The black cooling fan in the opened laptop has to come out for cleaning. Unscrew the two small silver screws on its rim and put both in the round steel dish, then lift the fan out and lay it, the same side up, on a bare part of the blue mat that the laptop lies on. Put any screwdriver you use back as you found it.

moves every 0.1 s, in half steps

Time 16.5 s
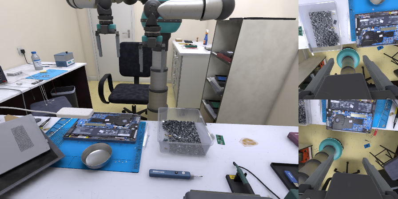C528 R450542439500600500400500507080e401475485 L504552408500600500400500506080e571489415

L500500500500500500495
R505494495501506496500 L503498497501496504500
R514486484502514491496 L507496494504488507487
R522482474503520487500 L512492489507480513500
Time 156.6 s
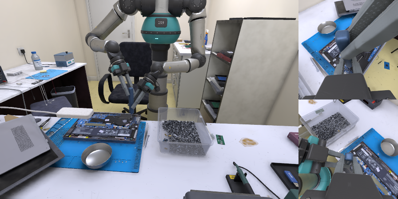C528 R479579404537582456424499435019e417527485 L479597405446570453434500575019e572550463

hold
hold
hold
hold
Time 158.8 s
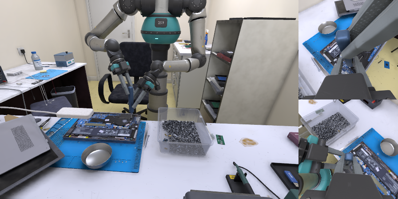C528 R479578404537582457424500435019e416527484 L480596405446571454434500576030e572550463

R501504498500500498500
R501504498498500499500 L501502498
R500502500
hold
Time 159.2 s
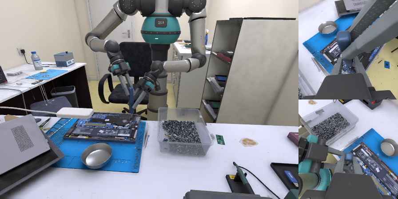C528 R479578404538582456424500435019e417527485 L480596404447571454434500576030e572550462

hold
R500502500
hold
R500504500
R500504500
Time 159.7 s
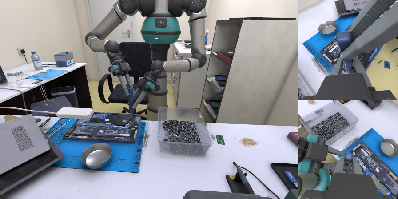C528 R479579404538582456424500435019e417527485 L480596404447571454434500575030e572550462

hold
hold
hold
hold
hold
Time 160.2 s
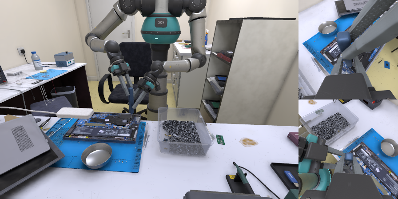C528 R479579404538582456424500435019e417527485 L480596404447571454434500575030e572550462

R500500500
R500498500
R500496502
hold
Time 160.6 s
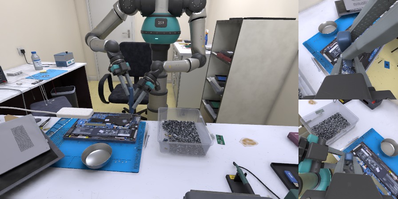C528 R479578404538582456424500435019e416527485 L480596404447571454434500575030e572550462

hold
R500502500
R500504500
R500504500
hold
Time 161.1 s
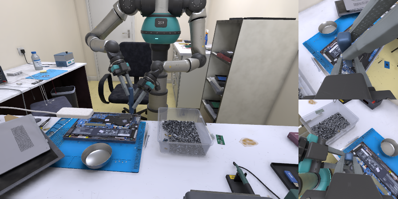C528 R479579404538582456424500435019e417527485 L480596404447571454434500575030e572550462

hold
hold
R500504500
hold
hold
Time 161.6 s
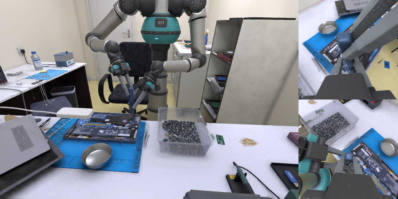C528 R479579404538582456424500435019e417527485 L480596404447571454434500575030e572550462

hold
hold
hold
hold
hold
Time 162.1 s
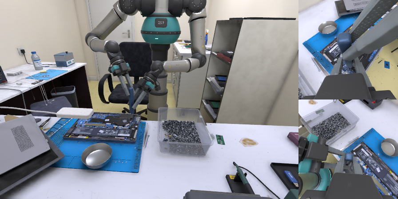C528 R479579404538582456424500435019e417527485 L480596404447571454434500575030e572550462

hold
hold
hold
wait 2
R500498498
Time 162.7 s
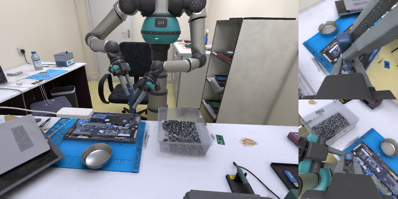C528 R479579404538582456424500435019e417527485 L480596404447571454434500575030e572550462

R498496499
R500494498
R500492498
hold
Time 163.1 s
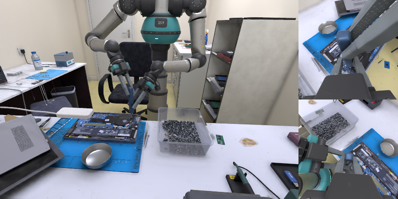C528 R479578404538582456424500435019e416527485 L480596404447571454434500575030e572550462

hold
hold
L500498500500500500497
L500494500
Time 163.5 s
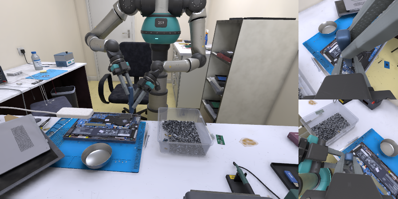C528 R479578404538582456424500435019e416527485 L480596404446571454434500576027e572550462

L500494500
L500496502
hold
L498498500
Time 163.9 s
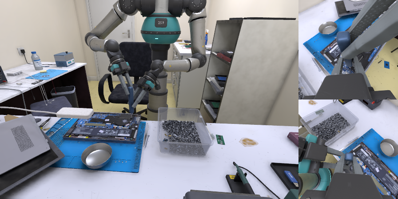C528 R479578404538582456424500435019e416527485 L480595404447571454434500575027e572550462

L498498500500500500473
L500500500
hold
hold
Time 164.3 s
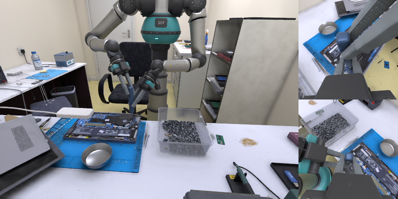C528 R479578404538582456424500435019e416527485 L480595404446571454434500576019e572550462

hold
hold
hold
hold
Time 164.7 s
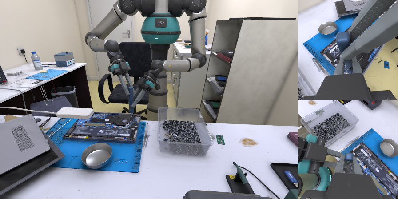C528 R479578404538582456424500435019e416527485 L480595404446571454434500576019e572550462

hold
hold
hold
hold
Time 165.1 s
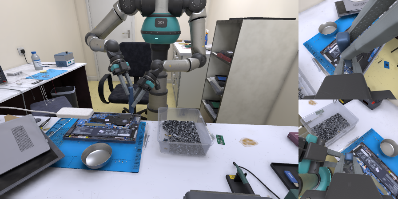C528 R479578404538582456424500435019e416527485 L480595404446571454434500576019e572550462

hold
hold
hold
hold
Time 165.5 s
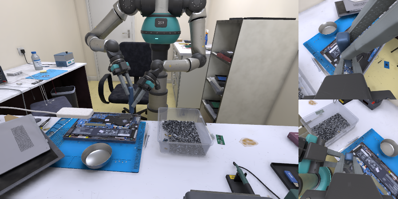C528 R479578404538581456424500435019e416527485 L480595404446571454434500576019e572550462

hold
hold
hold
hold
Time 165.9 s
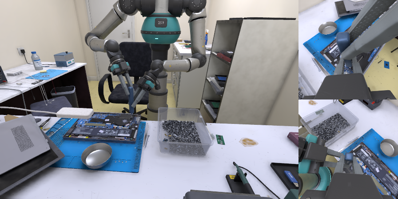C528 R479578404538581456424500435019e416527485 L480595404446571454434500576019e572550462

hold
hold
hold
hold
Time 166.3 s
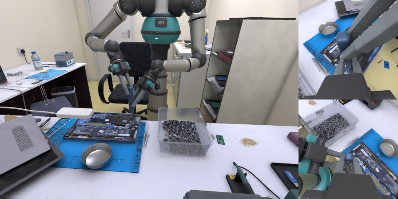C528 R479578404538581456424500435019e416527485 L480595404446571454434500576019e572550462

hold
hold
hold
hold
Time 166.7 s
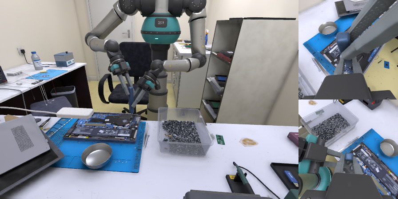C528 R479578404538581456424500435019e416527485 L480595404446571454434500576019e572550462

hold
hold
R498500500 L500502500
R498502500 L500504500
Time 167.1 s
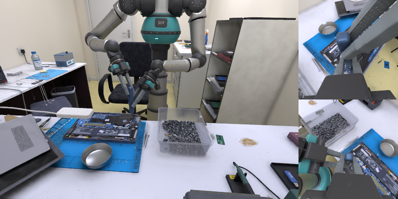C528 R479578404538581456424500435019e416527485 L480595404446571454434500576019e572550462

R498504500 L500506500
R500504500 L500506500
R500502500
hold
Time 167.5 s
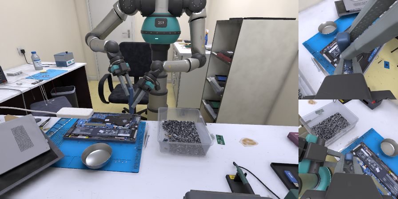C528 R479579404538582456424500435019e417527485 L480596404446571454434500576019e572550462

hold
hold
hold
hold
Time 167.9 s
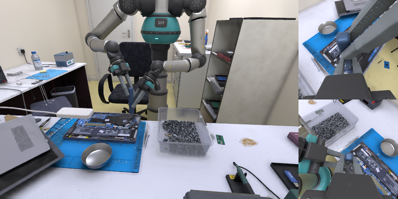C528 R479579404538582456424500435019e417527485 L480596404446571454434500576019e572550462

hold
hold
hold
hold
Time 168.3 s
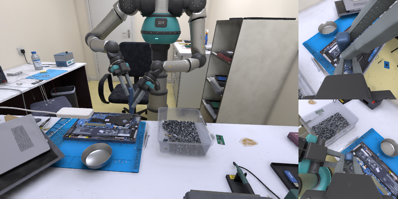C528 R479579404538581456424500435019e417527485 L480596404446570454434500575019e572550463

hold
hold
hold
hold
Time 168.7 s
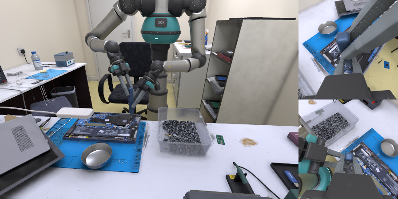C528 R479579404538581456424500435019e417527485 L480596404446570454434500575019e572550462

hold
hold
hold
hold
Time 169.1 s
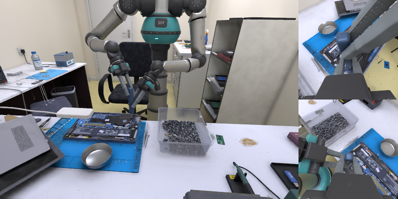C528 R479579404538581456424500435019e417527485 L480596404446570454434500575019e572550463

hold
hold
hold
hold
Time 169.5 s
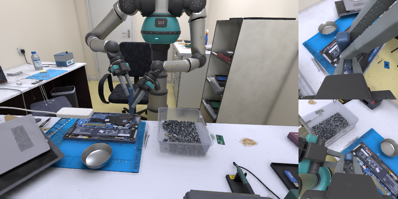C528 R479579404538581456424500435019e417527485 L480596404446570454434500575019e572550463

hold
hold
R500502502 L500504500
R501504504 L500506502
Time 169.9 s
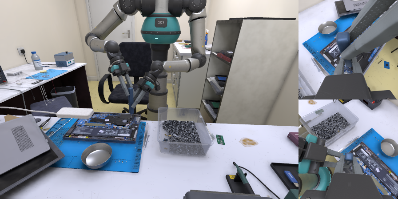C528 R479579404538581456424499435019e417527485 L480596404446570453434500576019e572550463

R501506504 L500508502
R501508504 L500510502
R501512504 L500512502
R499514504 L501514504
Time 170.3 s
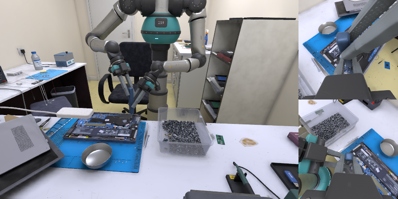C528 R479579404538581455424499435019e417527486 L480596405446570453435500576019e572550463

R499516504 L501518504
R499518504
L499514502
hold
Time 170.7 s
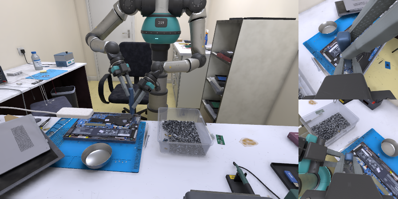C528 R479580404538581455424499435019e417527486 L480597405446570453434501575019e572550463

hold
hold
hold
hold
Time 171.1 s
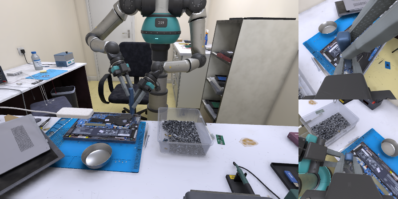C528 R479580404538581455424499435019e417527486 L480597405446570453434501575019e572550463

hold
hold
hold
hold
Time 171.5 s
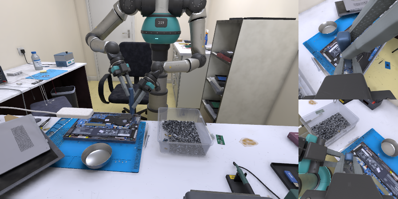C528 R479580404538581455424499435019e417527486 L480597405446570453434501575019e572550463

hold
hold
hold
hold
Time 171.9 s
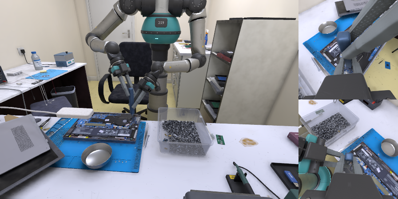C528 R479580404538581455424499435019e417527486 L480597405446570453434501575019e572550463

hold
hold
hold
hold
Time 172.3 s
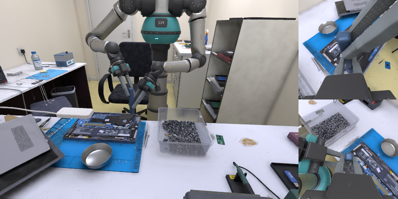C528 R479580404538581455424499435019e417527486 L480597405446570453434501575019e572550463

hold
hold
hold
R498508500 L499508502
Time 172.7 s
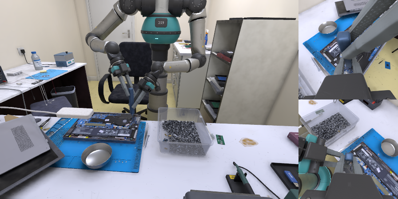C528 R479580404538581455424499435019e417527486 L480597405446570453434501575019e572550463

R498502500 L498504500
R498496499 L498498499
R500490498 L498492499
R499488496 L497488497
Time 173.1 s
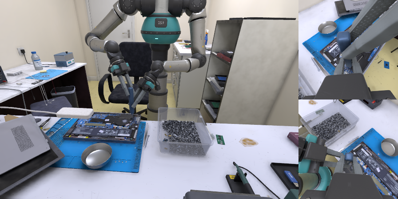C528 R479578404538582456424500435019e416527485 L480596405446570454434500575019e572550463

R500490498 L500492498500500500511
R500494500 L500496498
L500498500
L500498500
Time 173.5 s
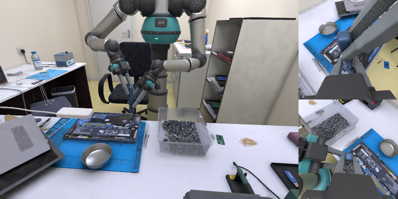C528 R479577404538582456424500435019e416527485 L480595404446570454434500575030e572550463

hold
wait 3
L498502500500500500496
R498502500 L498502500500500500470
L498502500
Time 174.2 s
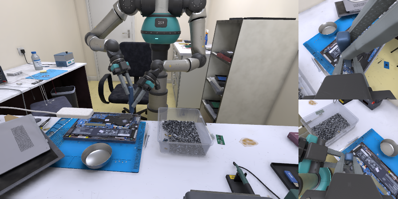C528 R479578404538582456424500435019e416527485 L480595404446570454434500575020e572550463

hold
hold
hold
hold
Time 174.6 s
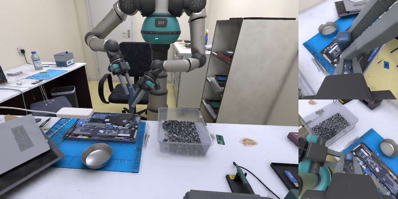C528 R479578404538582456424500435019e416527485 L479595404446570454434500575019e572550463

hold
hold
hold
hold
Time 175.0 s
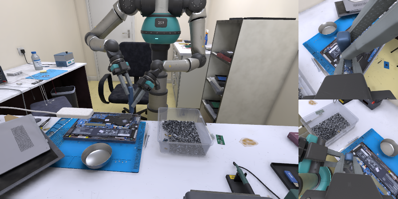C528 R479578404538582456424500435019e416527485 L479595404446570454434500575019e572550463

hold
hold
hold
hold
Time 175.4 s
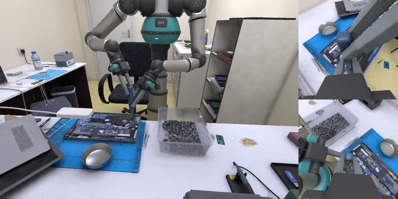C528 R479578404538582456424500435019e416527485 L479595404446570454434500575019e572550463

hold
hold
hold
hold
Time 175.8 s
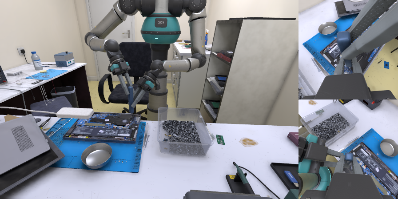C528 R479578404538582456424500435019e416527485 L479595404446570454434500575019e572550463

hold
hold
hold
R500502500 L500502500
